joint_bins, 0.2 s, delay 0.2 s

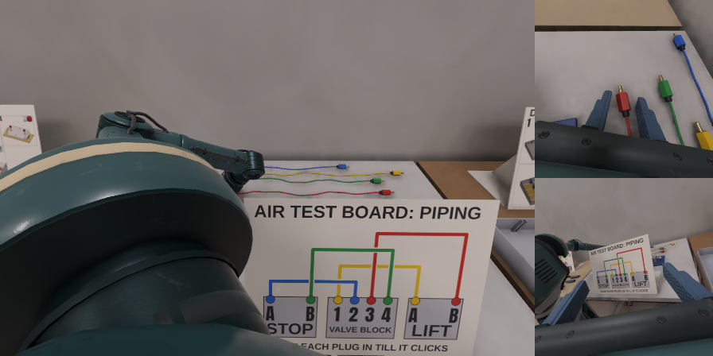R joints -1 50 31 111 -45 86 -44, 352 -298 335, 20 98 -10, 96 -21 -16, 110. L joints 12 80 -43 90 46 -95 -39, 247 638 19, -42 60 -68, 83 56 -1, 37. Torso joints 506. Base. Head 55 40. Camera 78 70 544, 43 63 -64, 82 -57 0

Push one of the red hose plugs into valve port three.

128 128 128 128 128 128 128 255 128 128 128 128 128 128 128 0 128 128 128 128 128 128
